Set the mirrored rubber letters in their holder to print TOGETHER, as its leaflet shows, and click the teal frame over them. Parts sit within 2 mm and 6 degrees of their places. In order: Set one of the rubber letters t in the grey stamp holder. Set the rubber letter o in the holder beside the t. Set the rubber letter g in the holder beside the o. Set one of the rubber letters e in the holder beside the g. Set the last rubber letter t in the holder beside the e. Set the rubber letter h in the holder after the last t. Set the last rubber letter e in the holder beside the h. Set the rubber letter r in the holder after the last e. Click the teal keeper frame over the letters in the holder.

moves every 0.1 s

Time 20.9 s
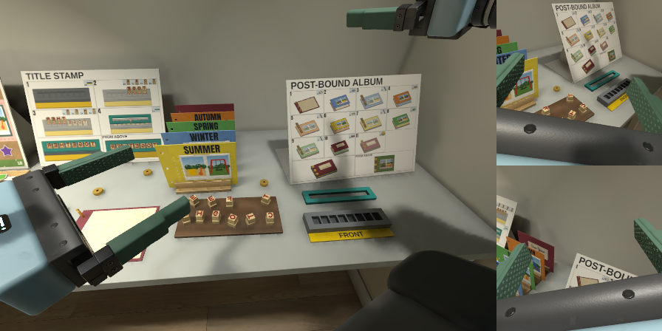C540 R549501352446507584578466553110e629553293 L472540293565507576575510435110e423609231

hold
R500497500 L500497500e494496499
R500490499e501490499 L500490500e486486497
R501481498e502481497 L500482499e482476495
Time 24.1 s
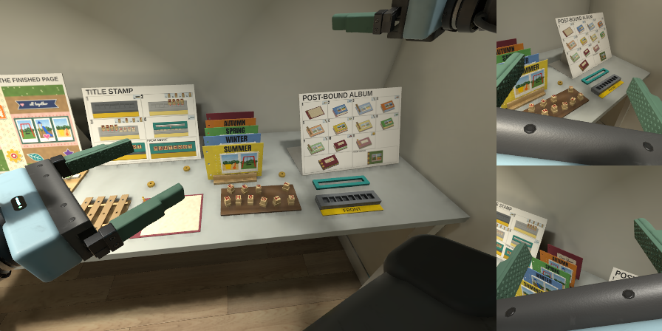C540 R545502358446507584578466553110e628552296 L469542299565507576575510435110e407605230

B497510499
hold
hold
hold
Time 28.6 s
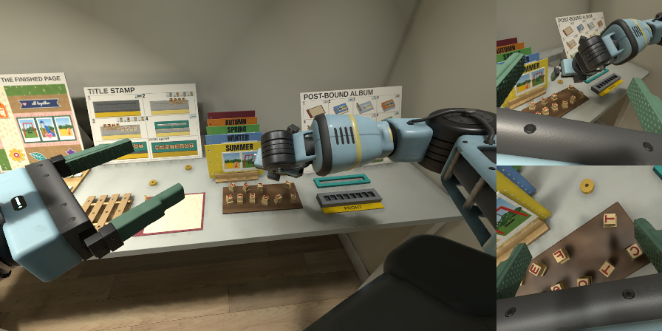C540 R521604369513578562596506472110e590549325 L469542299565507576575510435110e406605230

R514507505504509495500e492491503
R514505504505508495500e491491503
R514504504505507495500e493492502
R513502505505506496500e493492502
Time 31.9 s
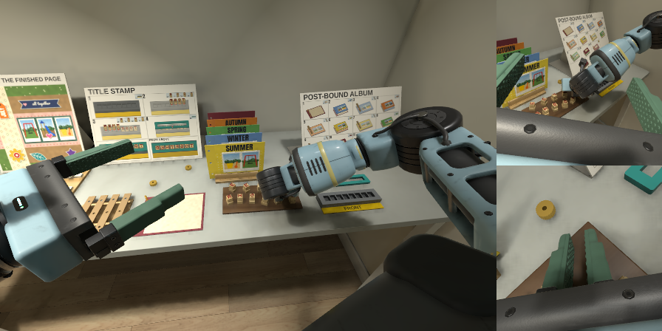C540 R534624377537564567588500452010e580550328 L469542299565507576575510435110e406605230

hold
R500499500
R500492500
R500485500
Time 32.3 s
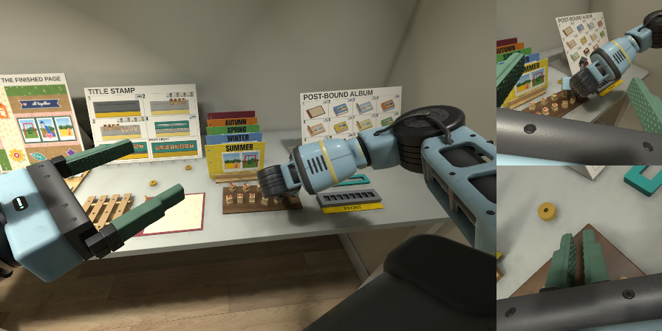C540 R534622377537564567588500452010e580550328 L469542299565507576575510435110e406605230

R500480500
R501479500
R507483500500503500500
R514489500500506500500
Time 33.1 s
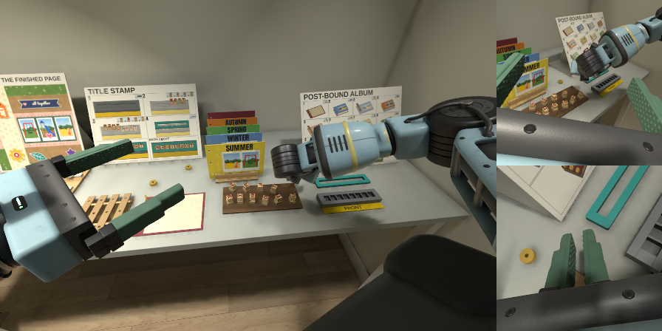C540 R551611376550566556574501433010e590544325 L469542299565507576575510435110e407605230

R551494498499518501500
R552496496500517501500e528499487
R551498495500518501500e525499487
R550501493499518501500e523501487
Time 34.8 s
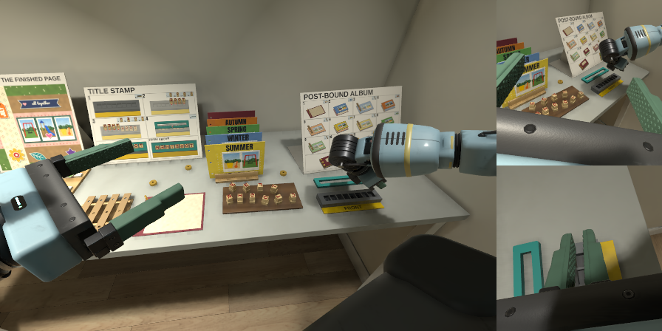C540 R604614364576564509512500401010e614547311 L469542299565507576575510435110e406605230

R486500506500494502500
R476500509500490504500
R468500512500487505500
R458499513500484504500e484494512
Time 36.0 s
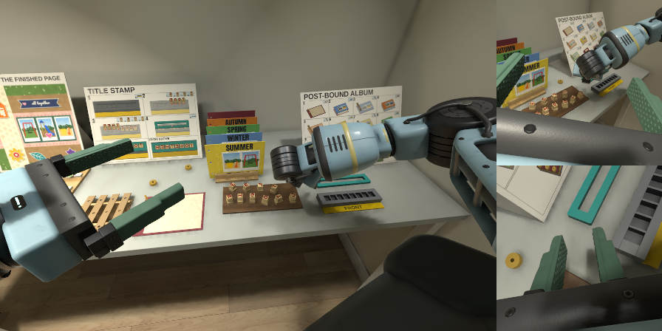C540 R548613371552567553571501429029e588545326 L469542299565507576575510435110e407605230

R445504495501483499500e464501510
R451505495501485499500
R459504496501487499500
R470504496501490499500
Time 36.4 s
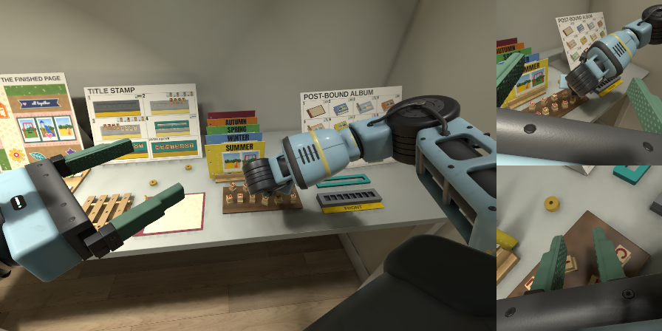C540 R527615369540565565585500447029e574546329 L469542299565507576575510435110e407605230

R480503498501493500500
R490501499
hold
hold
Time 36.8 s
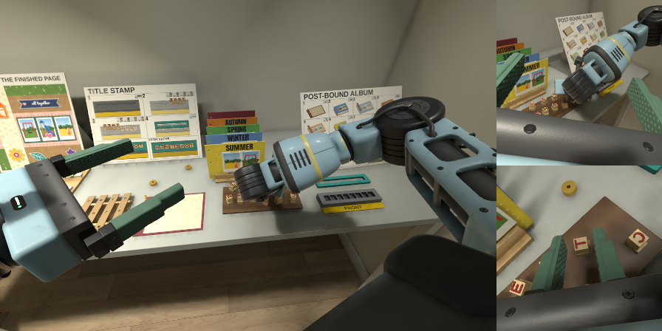C540 R521615369536564567588500452029e571546330 L469542299565507576575510435110e406605230

hold
hold
R501506505
R502511509
R503516508499500499500
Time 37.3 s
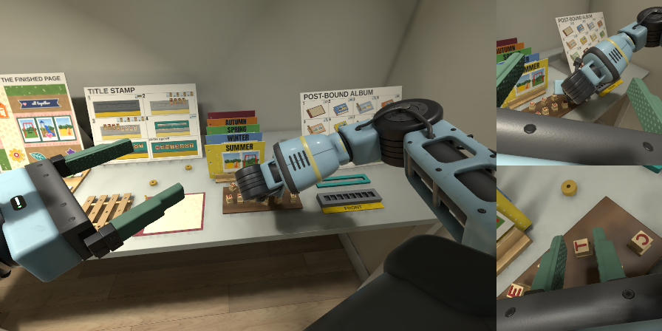C540 R522618371537564567588500452029e570548330 L469542299565507576575510435110e406605230

R502516506
R501514503
R500510501e496502500
hold
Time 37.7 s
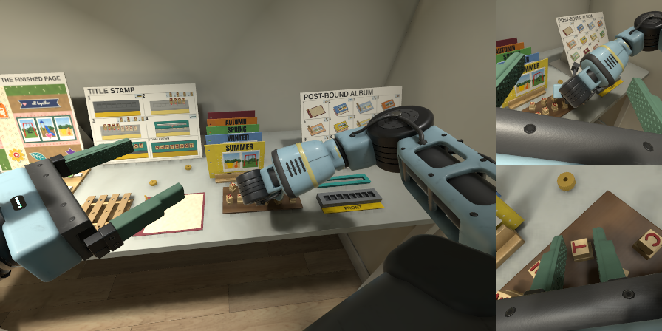C540 R522624372537565567588499452029e569551330 L469542299565507576575510435110e406605230

R500502500
R500501500
R500500500500500500481
hold
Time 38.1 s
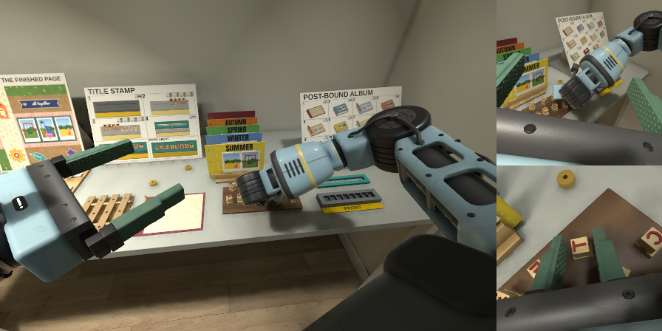C540 R522624372537564567588499452024e569551330 L469542299565507576575510435110e406605230

hold
hold
R500496500
R500488500500500500493
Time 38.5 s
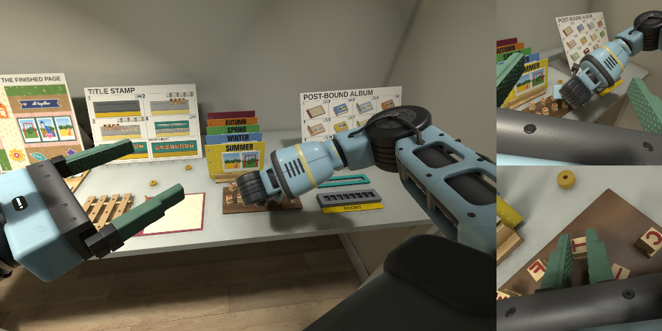C540 R522624372537564567588499452016e569550330 L469542299565507576575510435110e406605230

R500481500
R501478500
R505481501500502500500
R514486502500505500500
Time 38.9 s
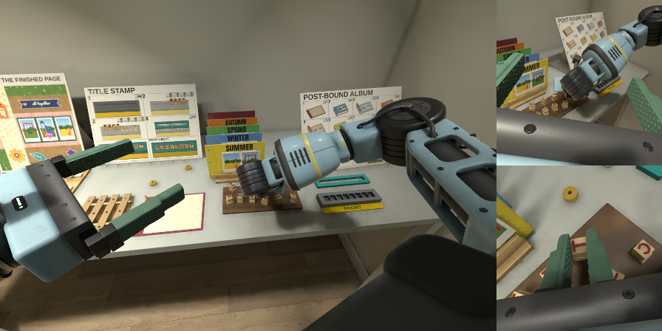C540 R522616372537565567588499452016e572546330 L469542299565507576575510435110e406605230

R526490502500508501500
R537492503499512501500e523494496
R546492503499515501500e527494494
R551493503499516502500e533496491
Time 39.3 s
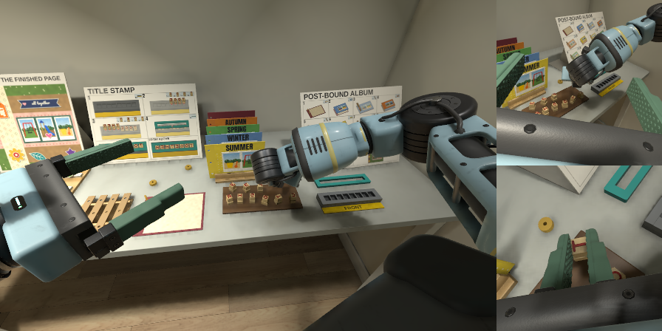C540 R538611373547566559578500438016e581544328 L469542299565507576575510435110e406605230

R554494503499516502500e535497489
R556497502499516502500e535499487
R556498500499517502500e533500486
R555498500500517502500
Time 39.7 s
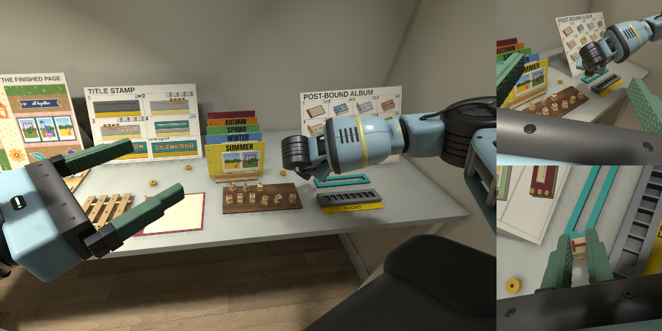C540 R562609374557569545560502420016e597543322 L469542299565507576575510435110e406605230

R555502497500517501500
R554504495500518500500
R553506492500519499500
R550508489500519498500
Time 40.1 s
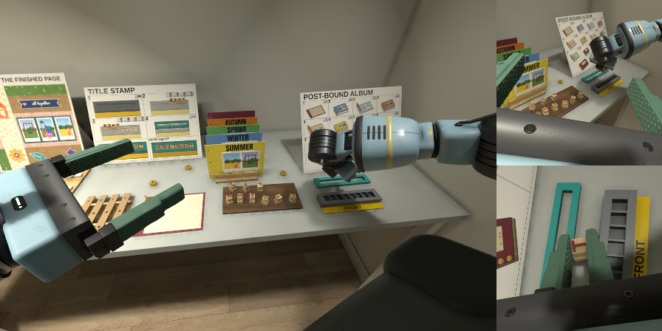C540 R582611373565569531540502409016e608545316 L469542299565507576575510435110e406605230

R544508487500517497500
R536506486499515496500e508501494
R527504488499511496500
R518503492500508497500
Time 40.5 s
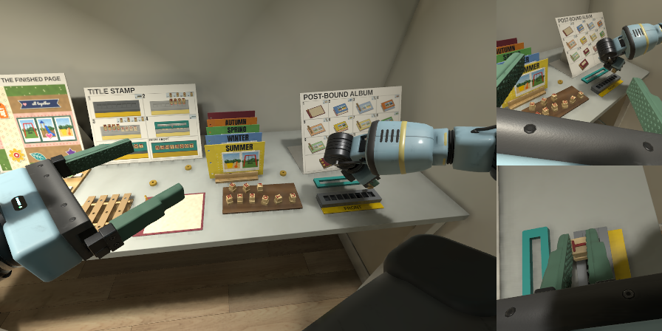C540 R600614367574566513517501401016e612546312 L469542299565507576575510435110e406605230

R510502495500505498500
R504500498
hold
hold
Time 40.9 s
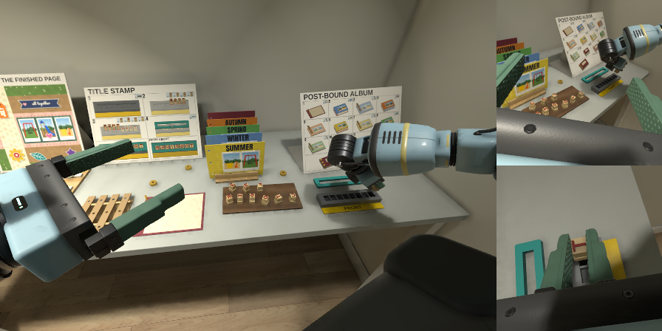C540 R604614366576564509511500401016e613547312 L469542299565507576575510435110e406605230

hold
R499507500
R499513500500499500500
R500515500
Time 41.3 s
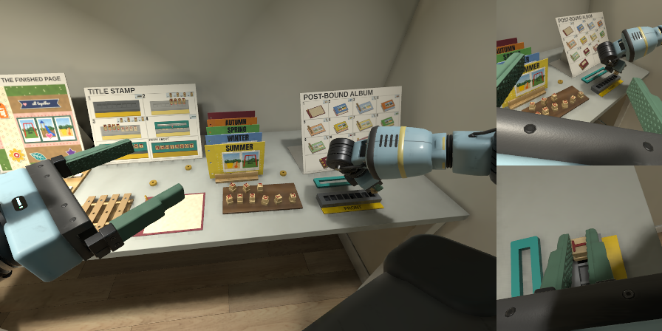C540 R604618366576564509512500401016e612548313 L469542299565507576575510435110e406605230

R500513500
R500512500
R500510500
R500509500
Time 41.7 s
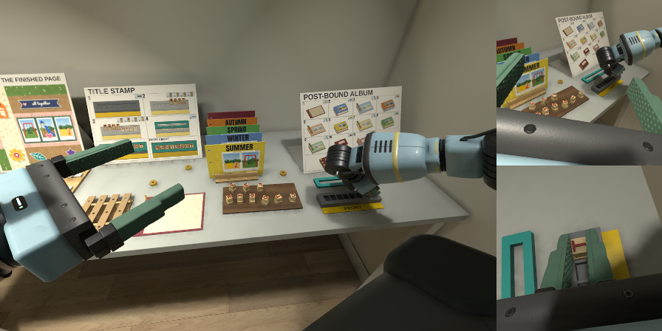C540 R604623366576564509512500401016e611549314 L469542299565507576575510435110e406605230

R500508500
R500505500
hold
hold
R500503500499500501513
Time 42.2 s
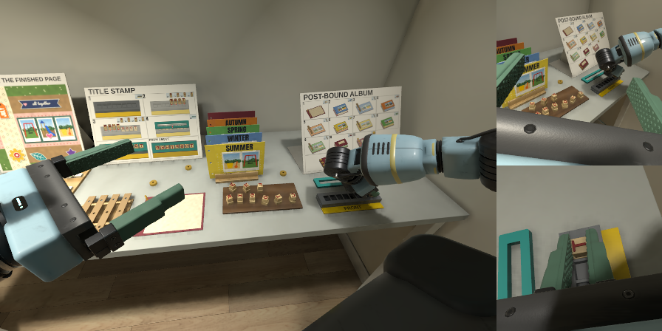C540 R604624366576564510512500401016e610550314 L469542299565507576575510435110e407605230

hold
R500501500500500500500
R500500500
R500499500
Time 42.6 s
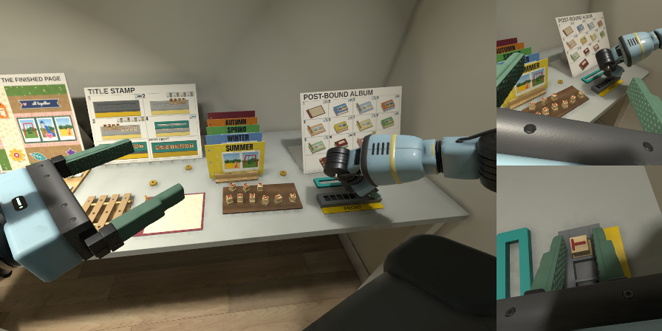C540 R604625366576564509512500401029e610550314 L469542299565507576575510435110e406605230

R500492500
R500484500
R500479500
R499478500500499500500
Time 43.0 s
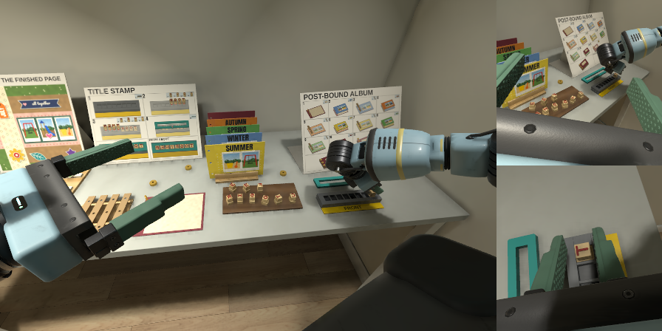C540 R604619366576565509512500401029e612549313 L469542299565507576575510435110e406605230

R495485502500496501500
R490492503500493503500
R482497504500489504500
R474499504500485504500e499495501
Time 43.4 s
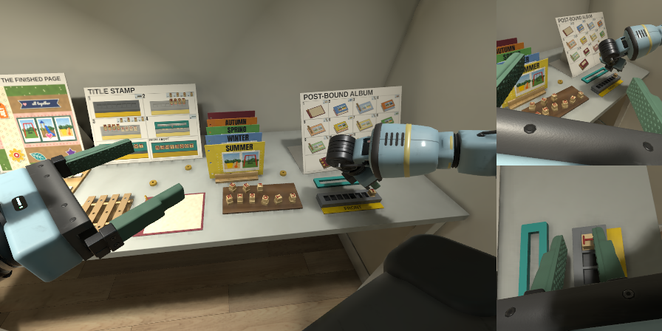C540 R598614367571568519525501403029e614547311 L469542299565507576575510435110e406605230

R462499504500483504500e491494507
R452497503500482503500
R446496502499482502500
R445497500499483501500
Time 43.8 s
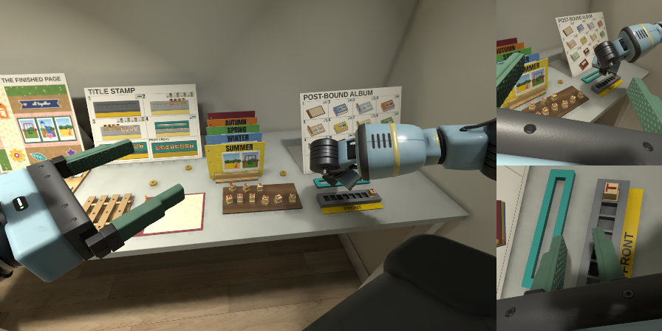C540 R577613368561571536550501413029e609545315 L469542299565507576575510435110e406605230

R444498498499484501500
R444499496499483500500e471496517
R445500495500483500500e470495516
R445501493500483500500e468498515
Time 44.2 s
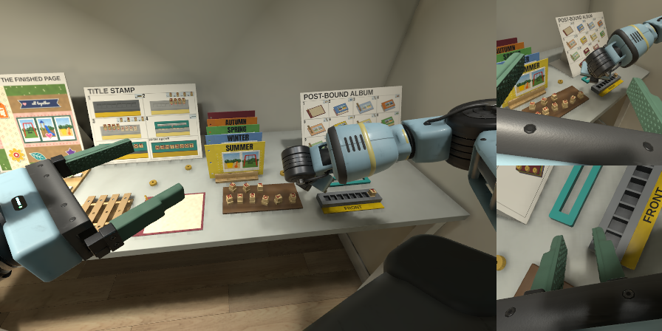C540 R553612366550571550570501428029e597544322 L469542299565507576575510435110e407605230

R445502492499483500500e469501513
R445503492499483500500e467501512
R445504492499484501500e464500511
R447506491499484501500
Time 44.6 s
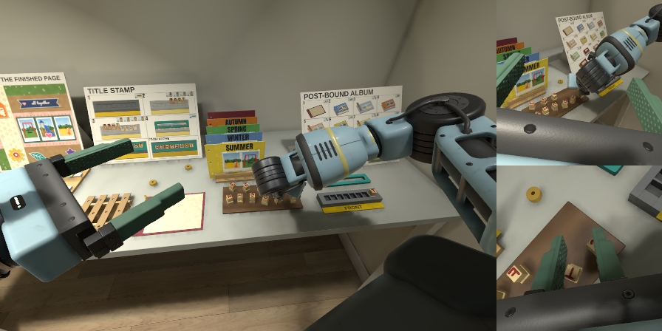C540 R532614362538571559584500445029e582544327 L469541299565507576575510435110e406605230

R453505492500486501500
R461505493500488500500
R471504495500491500500
R480503496499493501500
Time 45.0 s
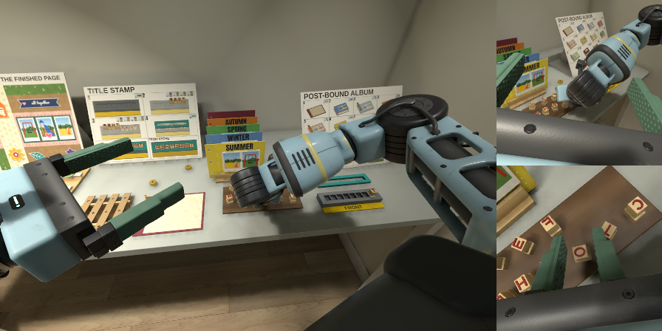C540 R514616359526572565593500463029e571545330 L469541299565507576575510435110e407604231

R490502498
R497501500500499500500
R500500500
hold
R501501500
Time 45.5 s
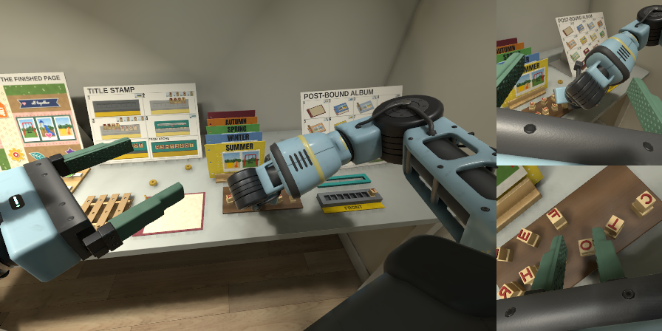C540 R512616359525572565593500465029e569546330 L469541299565507576575510435110e406604230

R503505502
R504511503e501501500
R504515503
R502515502500499500500
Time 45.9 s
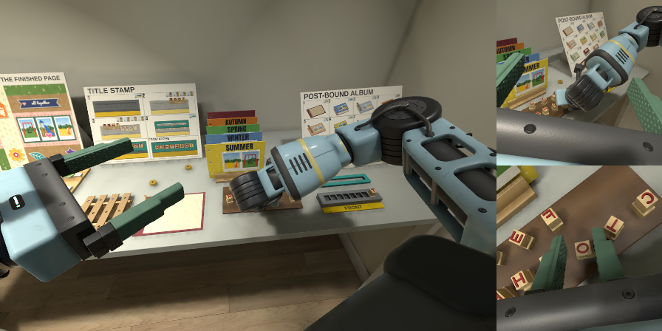C540 R513620360525572565593500464029e569547330 L469541299565507576575510435110e406605230

R501513500
R500508500
hold
hold
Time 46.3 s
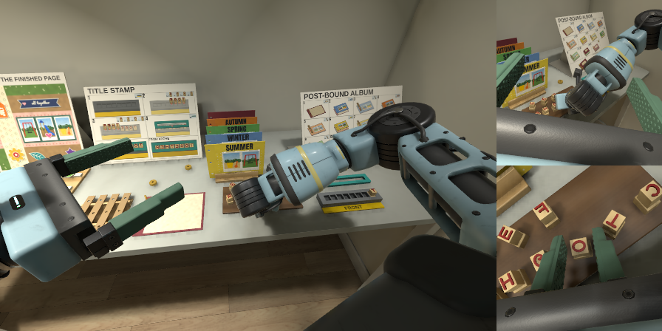C540 R514624360524572565594500465029e569549330 L469541299565507576575510435110e406605230

R500500500500500500481
hold
hold
hold
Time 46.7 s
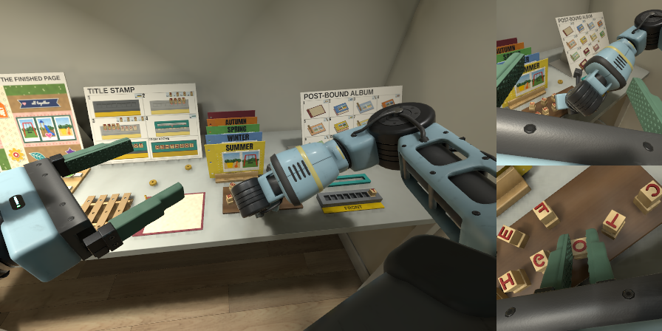C540 R514624360524572565594500465016e569549330 L469541299565507576575510435110e406605230

R500499500
R500492500500500501493
R500484500
R500478501500499500500
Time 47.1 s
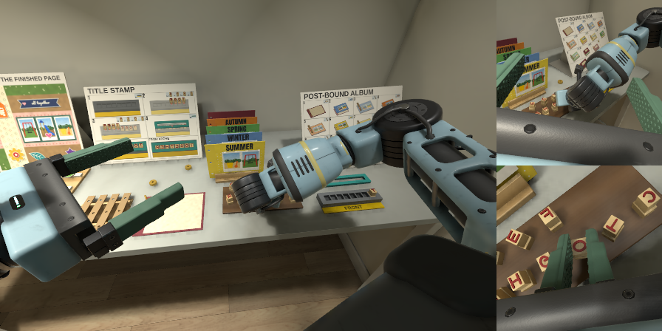C540 R514620360524572565594501465016e570547330 L469541299565507576575510435110e406605230

R502475502499498499500
R505476505499494500500
R509479508498490501500e527483494
R514480512497486500500
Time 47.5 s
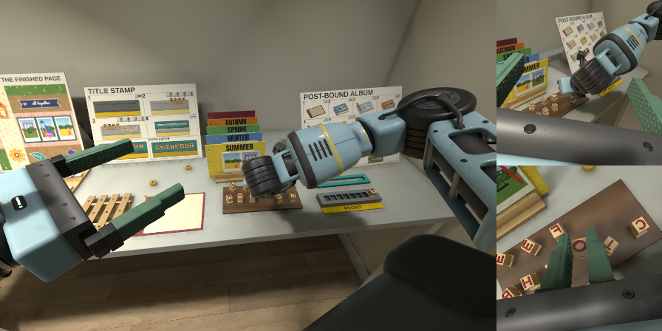C540 R516610363516574566597500476016e578542329 L469542299565507576575510435110e406605230

R516479514496483500500
R518481514496481500500
R520479516497481501500
R522481516497481501500
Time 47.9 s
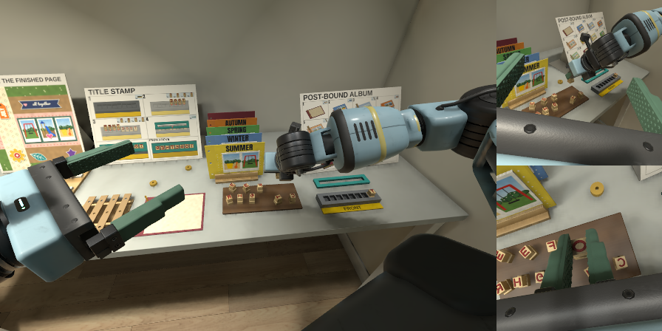C540 R523603369500577564600499500016e596538322 L469543300565507576575510435110e406605230

R524482515498481500500
R525485514499481500500
R525488513499481500500
R526490511499480500500
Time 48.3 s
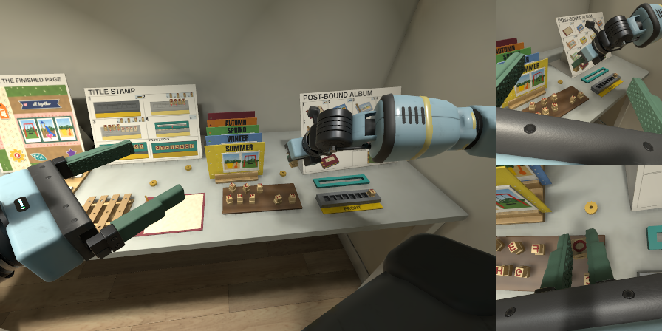C540 R535596375480579558595501532016e613539312 L469542300565507576575510435110e406605230

R526493509499480500500
R525496507499481500500
R524499505500482500500
R524501503500482501500
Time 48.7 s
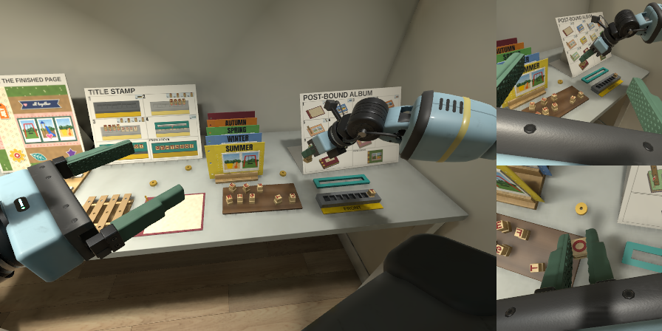C540 R545594378466579551584501554016e624542302 L469542300565507576575510435110e406605230

R524502501500482501500
R523504499501482500500
R522506498501483500500
R523508496500483501500
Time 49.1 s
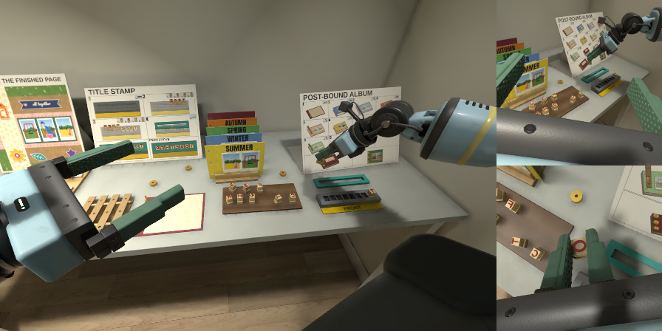C540 R555596378453578541568502573016e629546295 L469542300565507576575510435110e406605230

R524508495500482501500
R526510494501482501500
R526511493501482501500
R528513492501481501500
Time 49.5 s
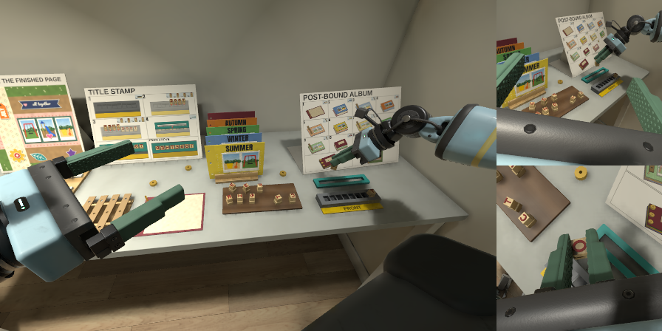C540 R566600376443577528547502588016e632547291 L469542300565507576575510435110e406605230

R529515490501480502500
R530517489501480502500
R531518488501481502500
R531519488501481502500
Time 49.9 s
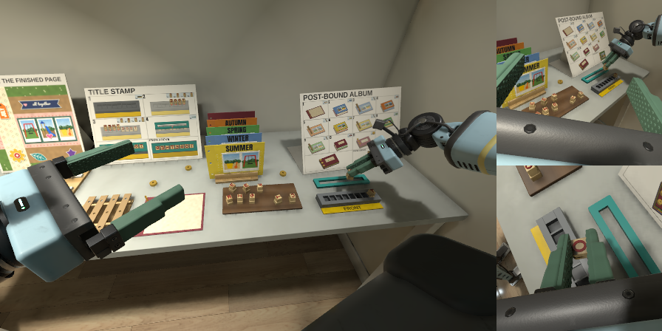C540 R579607371435575512520502598016e632548291 L469542300565507576575510435110e406605230

R531519487501481502500
R528517488501483502500
R524515490501486502500
R518512492501489502500
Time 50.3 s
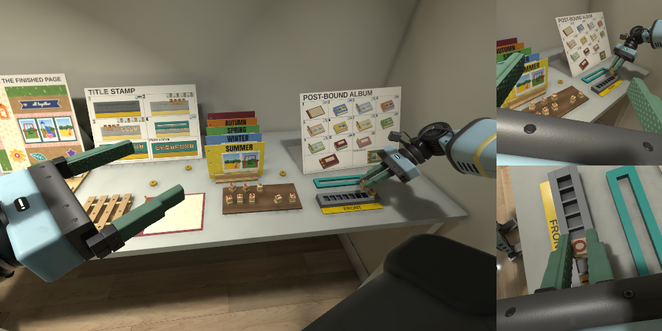C540 R591614366431573496495501600016e629549295 L469542300565507576575510435110e406605230

R513508494501492501500
R506504497500496500500
hold
hold
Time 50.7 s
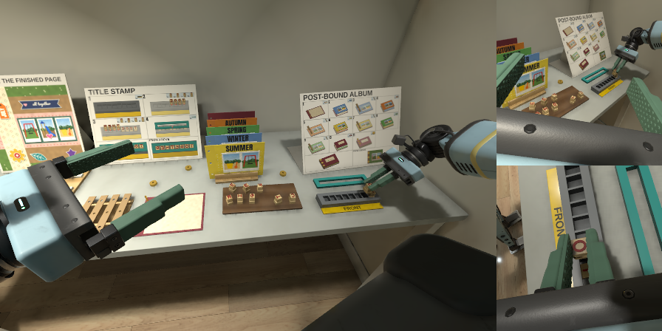C540 R595616365431572491488500599016e628549297 L469542300565507576575510435110e406605230

R500505501
R500510501501501500500
R500512501
R500511500
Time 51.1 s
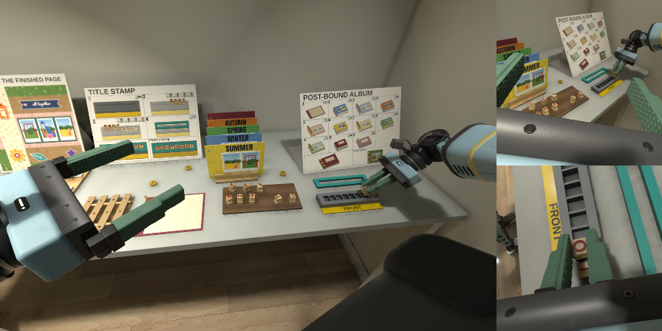C540 R595620365431572493489499599016e627550298 L469542300565507576575510435110e406605230

R500511500
R500510500
R500509500
R500507500
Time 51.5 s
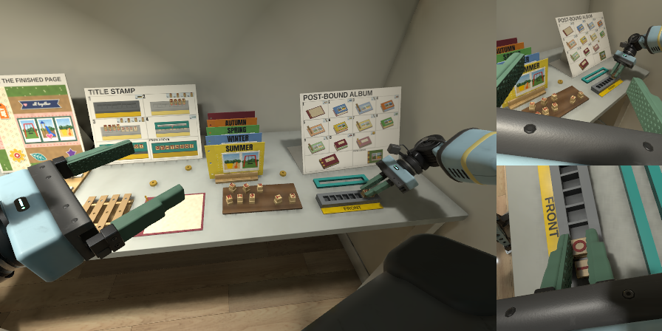C540 R595624365431572493489499599016e626551299 L469542300565507576575510435110e406605230

R500505500
hold
hold
R500503500500500500513
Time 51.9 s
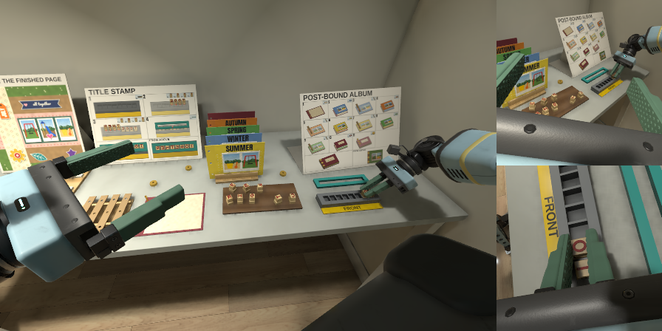C540 R595625365431572493489499599016e625551300 L469542300565507576575510435110e407605230

hold
hold
hold
R500498500
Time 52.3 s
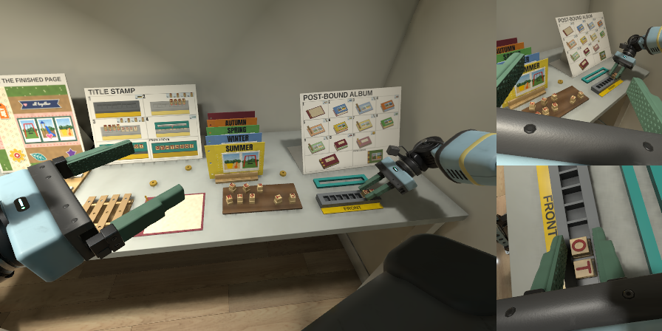C540 R595625365431572493489500599029e625551300 L469542300565507576575510435110e406605230

R500492500
R500485500
R500480500
R499479500
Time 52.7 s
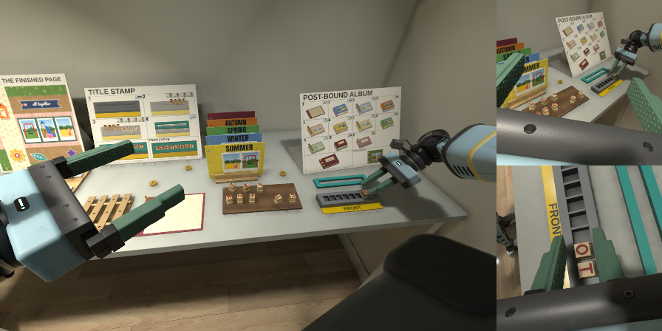C540 R595620365431572493489499599029e627550298 L469542300565507576575510435110e406605230

R493484500
R485490500500500501500
R474495499500500502500
R464497499500501502500
